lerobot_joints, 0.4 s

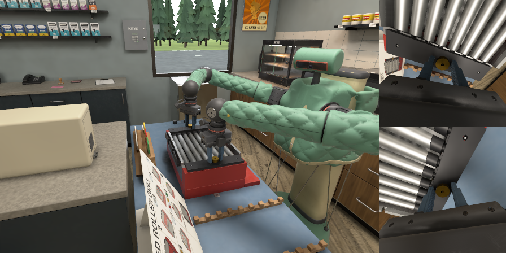R joints 107 41 -97 107 -77 90 -149, 738 -126 157, 0 0 -100, 57 -82 0, 38. L joints 116 49 -109 108 106 -86 153, 738 234 158, 0 0 -100, -99 -12 0, 38. Torso joints 487. Base. Camera 1038 898 613, -26 -88 -40, -96 28 0
{"right_j1.pos": 106.9, "right_j2.pos": 40.6, "right_j3.pos": -96.7, "right_j4.pos": 106.9, "right_j5.pos": -77.0, "right_j6.pos": 90.2, "right_j7.pos": -149.1, "right_grip.pos": 34, "left_j1.pos": 116.3, "left_j2.pos": 48.9, "left_j3.pos": -108.8, "left_j4.pos": 108.2, "left_j5.pos": 106.2, "left_j6.pos": -86.0, "left_j7.pos": 153.0, "left_grip.pos": 35, "t1.pos": 487.2, "forward.pos": 0.0, "left.pos": 0.0, "turn_left.pos": 0.0}

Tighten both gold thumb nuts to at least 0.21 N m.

{"right_j1.pos": 106.1, "right_j2.pos": 40.6, "right_j3.pos": -95.7, "right_j4.pos": 106.8, "right_j5.pos": -77.3, "right_j6.pos": 90.9, "right_j7.pos": -159.2, "right_grip.pos": 0, "left_j1.pos": 116.6, "left_j2.pos": 48.8, "left_j3.pos": -109.1, "left_j4.pos": 108.1, "left_j5.pos": 106.4, "left_j6.pos": -85.8, "left_j7.pos": 163.1, "left_grip.pos": 0, "t1.pos": 487.2, "forward.pos": 0.1, "left.pos": 0.0, "turn_left.pos": 0.0}
